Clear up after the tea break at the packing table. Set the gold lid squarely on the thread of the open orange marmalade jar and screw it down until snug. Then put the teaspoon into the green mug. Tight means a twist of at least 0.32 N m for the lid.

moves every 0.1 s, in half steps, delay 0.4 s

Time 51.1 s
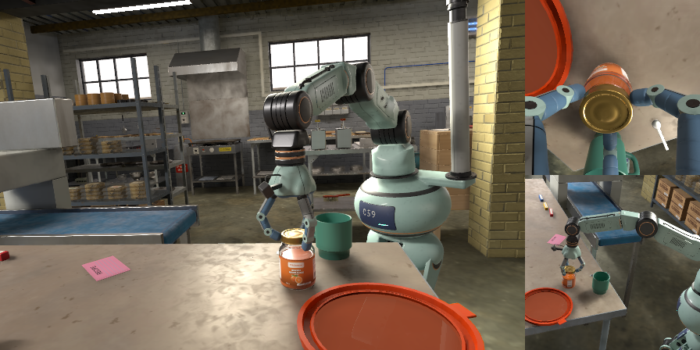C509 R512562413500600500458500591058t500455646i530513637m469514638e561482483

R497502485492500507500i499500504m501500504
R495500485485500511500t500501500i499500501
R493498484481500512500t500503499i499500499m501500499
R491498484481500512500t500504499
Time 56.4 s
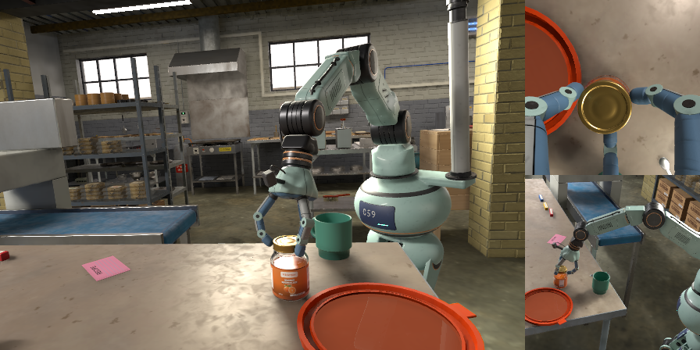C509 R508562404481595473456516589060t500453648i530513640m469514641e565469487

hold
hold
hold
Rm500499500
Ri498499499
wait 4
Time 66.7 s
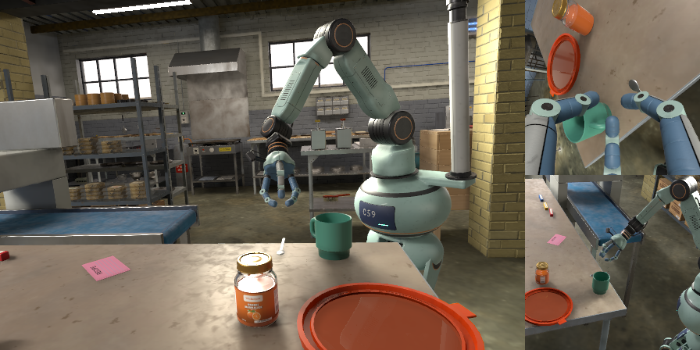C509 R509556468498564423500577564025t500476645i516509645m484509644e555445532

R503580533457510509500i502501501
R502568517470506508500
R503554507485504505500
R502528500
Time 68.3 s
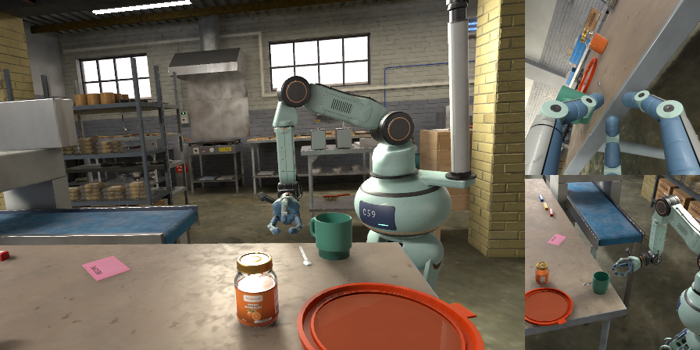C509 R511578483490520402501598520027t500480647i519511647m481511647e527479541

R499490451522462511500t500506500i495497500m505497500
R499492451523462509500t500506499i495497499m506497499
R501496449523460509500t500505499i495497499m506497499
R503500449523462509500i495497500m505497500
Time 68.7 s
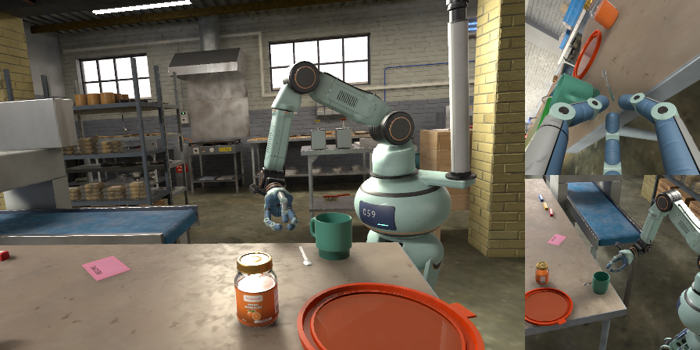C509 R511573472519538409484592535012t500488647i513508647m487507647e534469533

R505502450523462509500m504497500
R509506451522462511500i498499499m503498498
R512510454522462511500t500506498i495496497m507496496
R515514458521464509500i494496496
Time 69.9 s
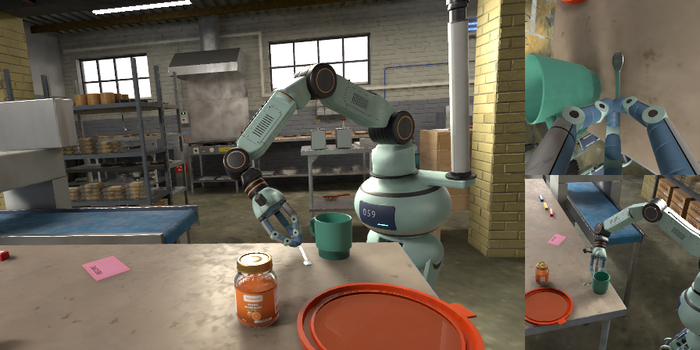C509 R516577450556573462439568541000t500494648i507505647m493505648e540477509

R519520498m506496496
R517524498t500504497
R508520500
R502512500t500504498m505497497
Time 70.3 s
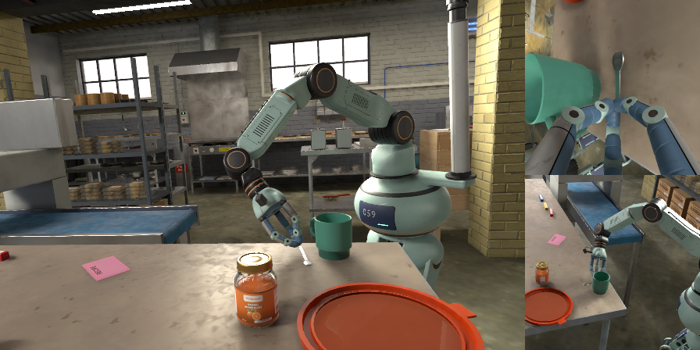C509 R517577450556573462439568541000t500494647i507505647m493505648e540476509

hold
hold
R498504510500504500500i495499498
R494504519500508500500
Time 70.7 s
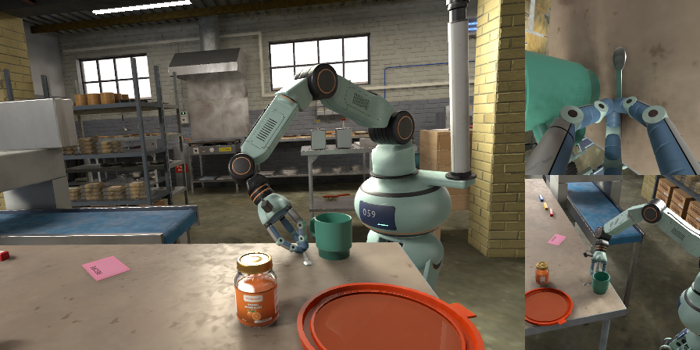C509 R520581449556573462439568541000t500493647i507504647m494504647e540477508

R490504528500512500500t500505497
R488504536500516498500m505500498
R487504540502518500500
R489502539502516500500t500504498i496500498
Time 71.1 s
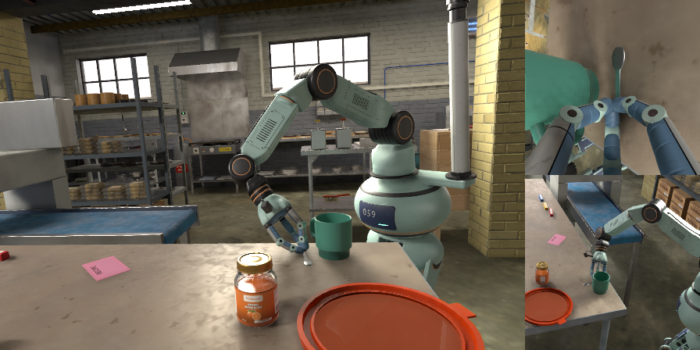C509 R519581450556573461440568542000t500493647i507503647m494503647e540477509

R489504539500516500500m504500498
R488504536500516500500
R489504532502514500500
R492502525502512500500m504501498
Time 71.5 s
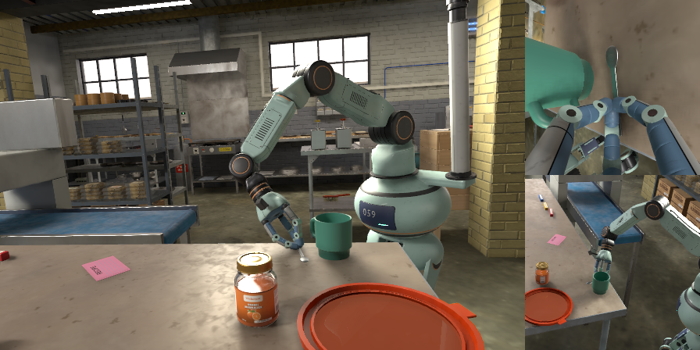C509 R517581458551573454446568549000t500492647i507503646m494503647e539472515

R495502515
R499502506500502500500
Rt500503498
hold
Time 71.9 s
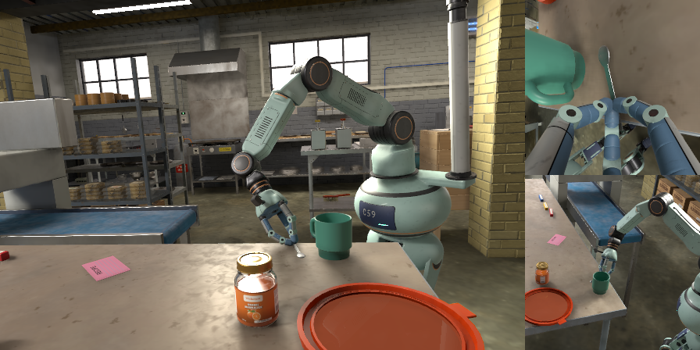C509 R515581464546573449451568554000t500492647i507504646m494503646e539470519

hold
R501496496t500503498i495498498m503501499
R502490492
R504490482503496503500
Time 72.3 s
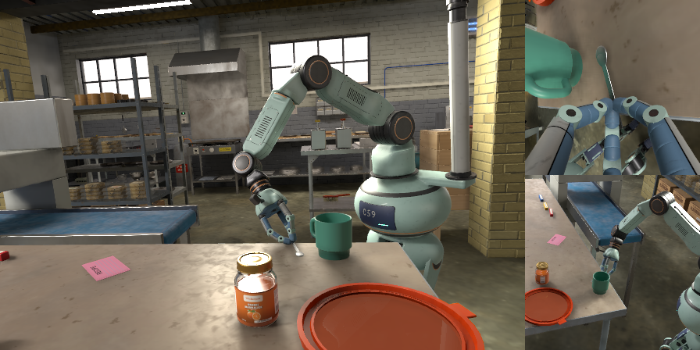C509 R514581466544573448452568555000t500493647i507504646m494503646e539469520

R508496475505492505500
R507504477
R505508487
R501510494m504500498
R500508500
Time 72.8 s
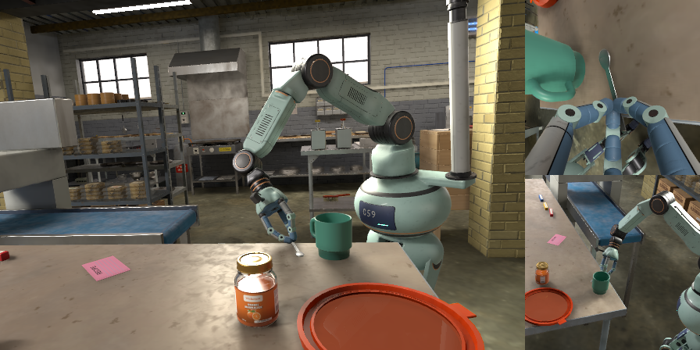C509 R514580464544574449451567556000t500493646i507504647m493505646e540468519

R499506504
R498506510
R498504516m504501499
R498504518
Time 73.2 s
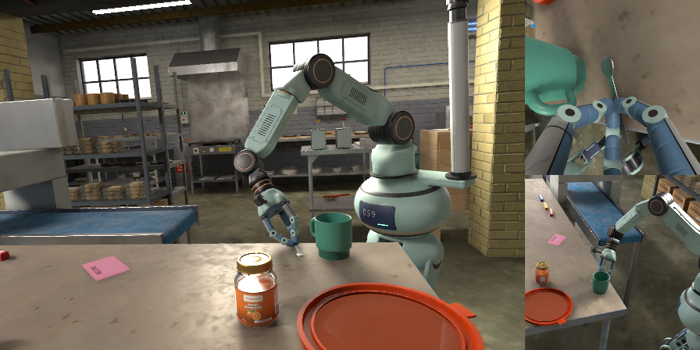C509 R516581461545575451449566555000t500492646i506503646m493504646e540469516

R498504518i496500498
R498504516t500503498
Rm504501499
hold
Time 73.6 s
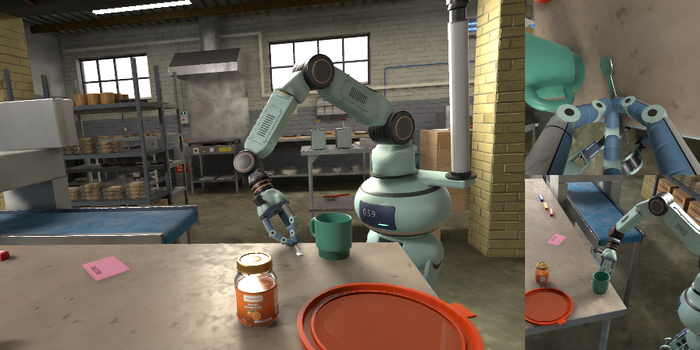C509 R515581463544575451449566555000t500492646i507502646m493503646e540469518

hold
R501494506500502500500i496501498
R499484514495506497500t500498499i500503499m499504500
R499480524485516495500t500489501i507506501m491507501
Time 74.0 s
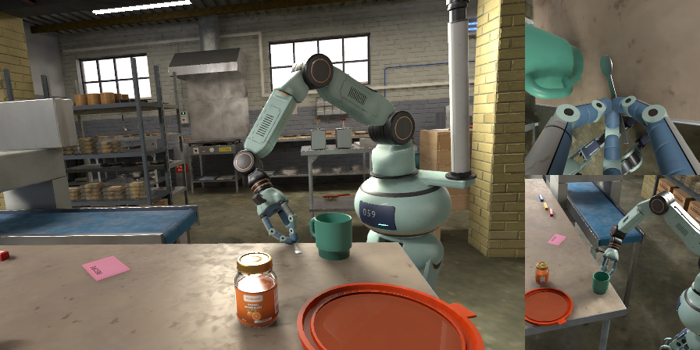C509 R515581466544575451449566555000t500492646i507502646m494503645e540468519

R499484533477526491500t500483501i512508501m486510501
R498492538472532488500m487507501
R497498540470534487500t500493500m492504500
R499502541470534487500m497500500
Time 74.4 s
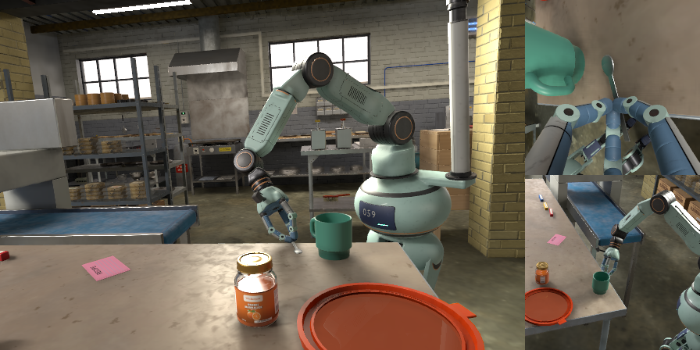C509 R515580467544574449451567555001t500492645i507505646m494505646e540467520

R501506541470532489500t500501500i501500500
R500512539468532489500m500499500
R500518535468534487500m501499500
R500526527470532487500t500501500
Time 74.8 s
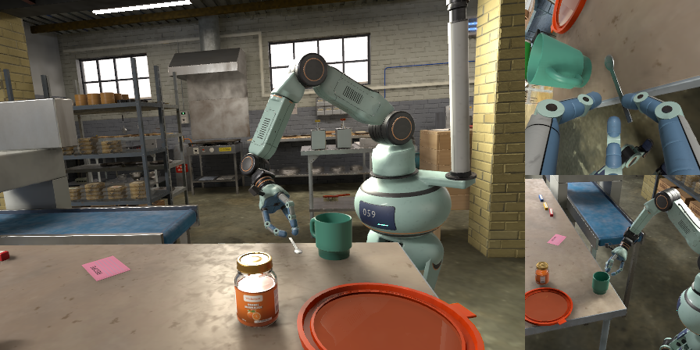C509 R514577474536559427468581550030t500476646i518512647m481513647e537466530

R502530519474530490500
R502528511479524491500
R502520502485516495500t500501500i500499500m500499500
R500510498491508496500
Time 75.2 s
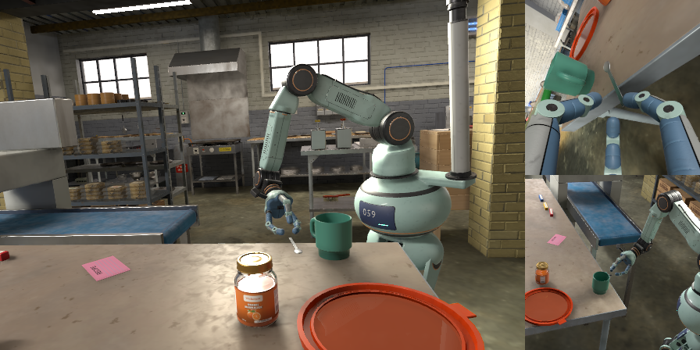C509 R514579482519537409487593535030t500477646i519512647m480513647e530473539

hold
R502500500500500500500
hold
hold
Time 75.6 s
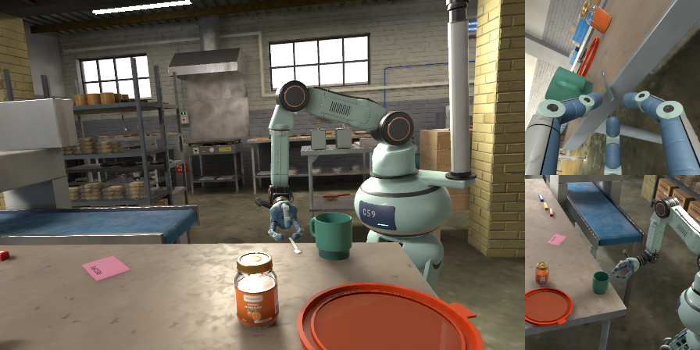C509 R514584484504520402498598520029t500477646i519512647m481512647e525485542

R501504486t500504500i496497500m504497500
R502506474
R503504468t500502500i498499499m502499500
R503502470t500506498i490495496m509495496
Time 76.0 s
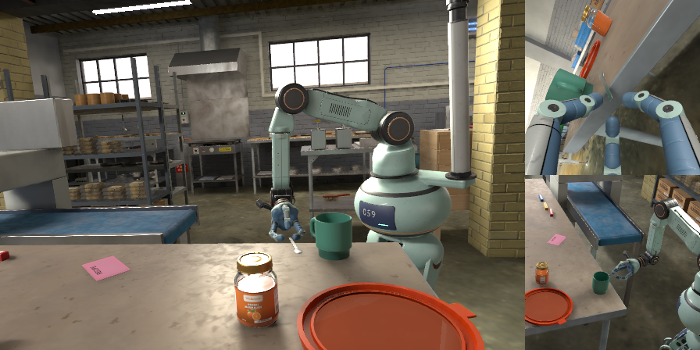C509 R514584484503519402499598519028t500478646i519511647m480511647e525486542

R501502478t500501500i498500499m501500499
R502502484t500506497i492496496m508496496
Rt500510495i488493493m512493493
R500500498t500499501i503502502m498501502
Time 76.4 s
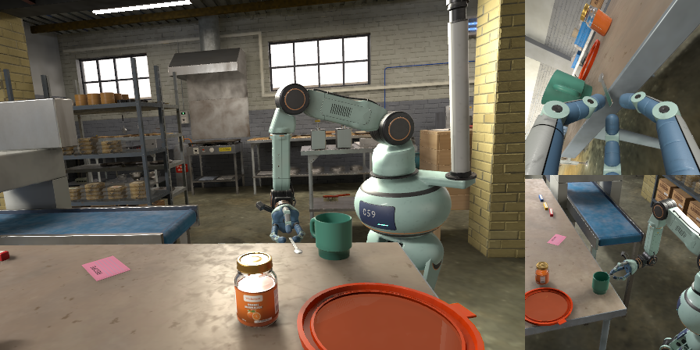C509 R514585479504519402499598519021t500481646i516509646m484509647e525487537

Rt500495503i507504504
Rt500493504i510505505m491505505
Rt500497502i505502502m496502502
R500500498t500499500i502501500
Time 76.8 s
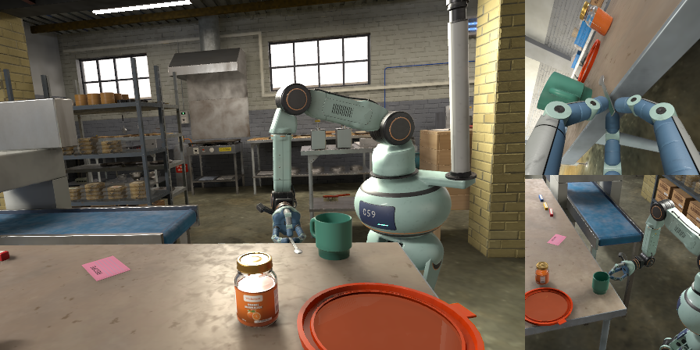C509 R515585476503519402499598519004t500488643i507505643m492505643e525487536

R501502494
R502502492i499500500
hold
hold
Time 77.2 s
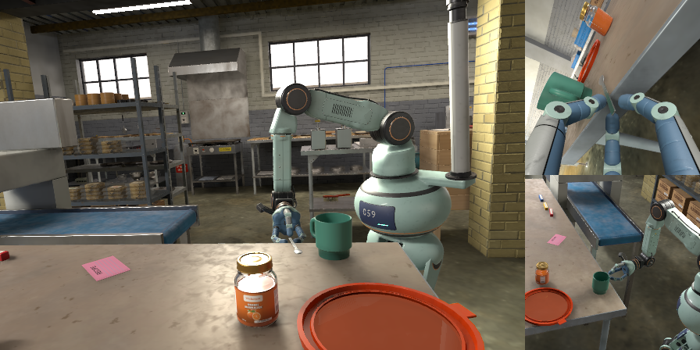C509 R514585476503519402499598519019t500482647i515509647m485509647e525487536

hold
Rt500504500i495497500m505497500
hold
Rt500504501i495497500m505497500
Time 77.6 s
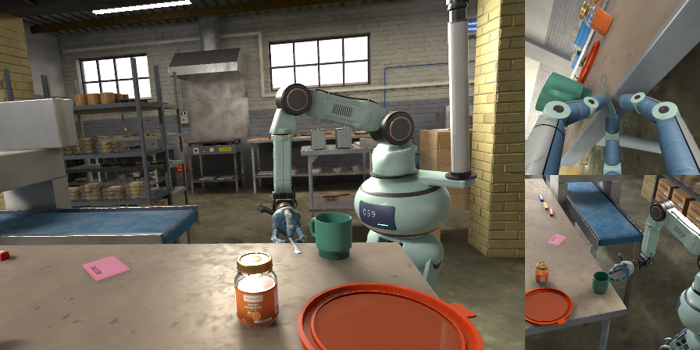C509 R515585475503519402499598519019t500483646i515509647m485509647e526487535

Rt500504500i495497499m506497499
Rt500505500i495497500m505497500
Rt500506500i495497500m505497500
Rt500501500i498498500m503499500
Rt500503498i496497497m505497497
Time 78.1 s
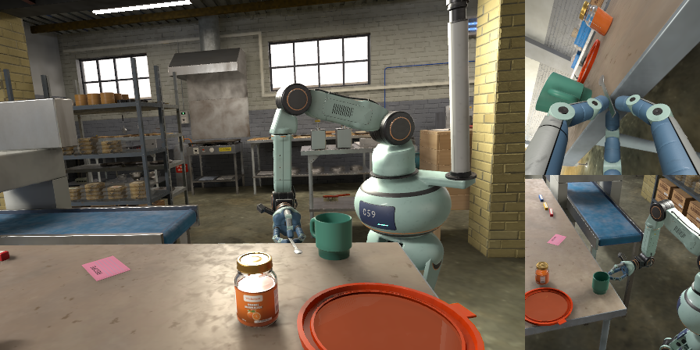C509 R515585475503519402499598519009t500487647i510506647m490506647e526487535

Rt500506495i491495493m509495493
Rt500509495i489494492m512493492
Rm510494493
hold
R500496498
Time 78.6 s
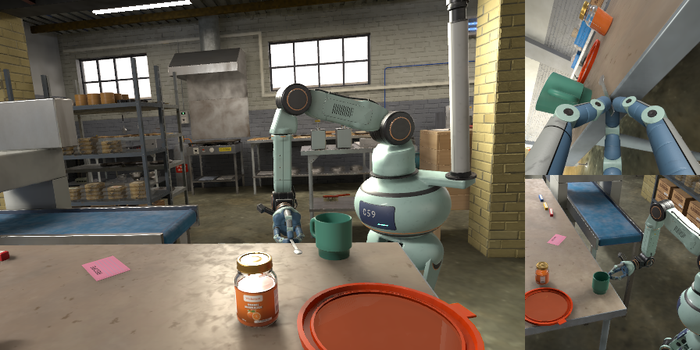C509 R515585475503519402499598519002t500490647i507504647m493504647e526487535

R500488498
R500482498
R500480498
R500484498
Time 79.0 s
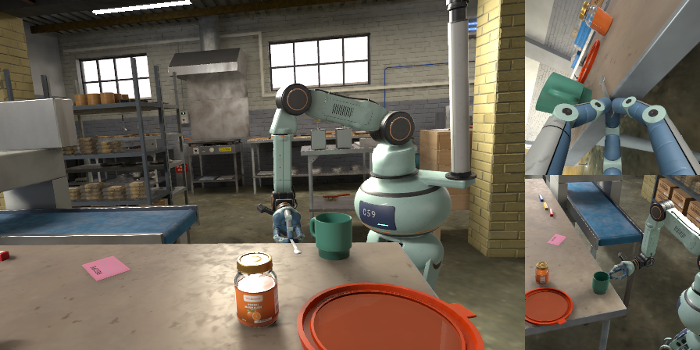C509 R515585475503519402499598519000t500490646i506504646m494504646e526487535

R500492500
hold
hold
R500488492504500501500
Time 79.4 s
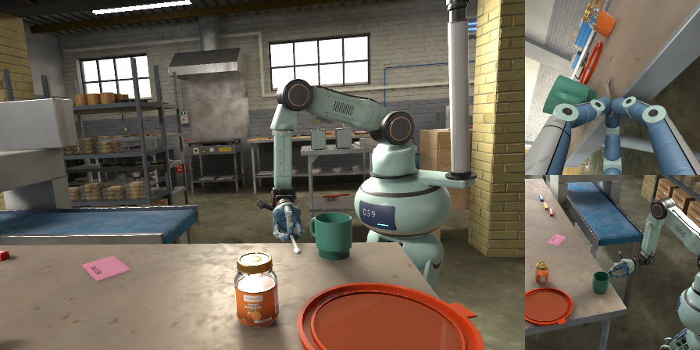C509 R515581474503519402499598519000t500490646i506504646m494504646e527484534

R498474483508502500500
R499458475518502500500
R498444471527502500500
R501434467533500499500
